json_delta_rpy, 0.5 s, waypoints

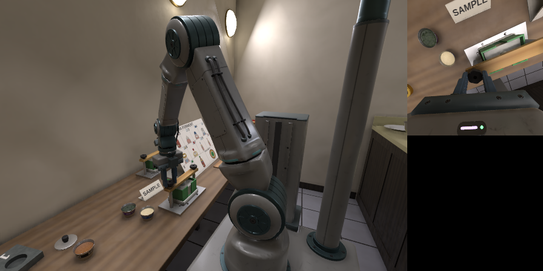R -78 -383 133, -1 1 -100, -96 28 1, 32. Base. Camera 435 87 516, -82 -50 -27, -52 86 -1

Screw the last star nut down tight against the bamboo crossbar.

{"arm": {"position": {"x": -0.1, "y": 0.0, "z": 0.1}, "rotation": {"roll": -0.4, "pitch": 0.2, "yaw": -64.5}, "grip": 0.16}, "base": {"forward": -0.4, "left": 0.0, "turn_left": 0.0}}
